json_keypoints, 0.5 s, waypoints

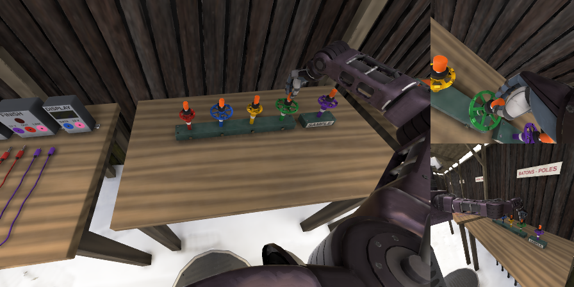R 540 -465 171, 0 -1 -100, 96 -27 0, 17, tips 12 24 105, 20 50 105, 5 56 105, -9 36 47, -18 35 43. Base. Camera 122 -28 560, 58 -20 -79, -33 -95 0
{"arm": {"points": [540.2, -464.0, 290.6, 522.7, -459.7, 170.5, 557.9, -469.8, 170.6], "thumb": [12.2, 23.7, 104.6], "index": [20.1, 50.3, 105.4], "middle": [5.4, 55.6, 105.1], "ring": [-9.0, 36.1, 47.3], "little": [-18.4, 34.6, 43.1]}, "base": [0.0, 0.0, 0.000]}

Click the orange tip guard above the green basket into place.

{"arm": {"points": [542.1, -464.5, 303.4, 520.0, -458.9, 183.3, 564.9, -471.7, 183.5], "thumb": [12.2, 19.7, 104.6], "index": [20.3, 58.4, 105.4], "middle": [5.4, 58.6, 105.1], "ring": [-8.8, 34.6, 53.6], "little": [-18.5, 33.5, 48.1]}, "base": [-0.1, 0.0, 0.000]}
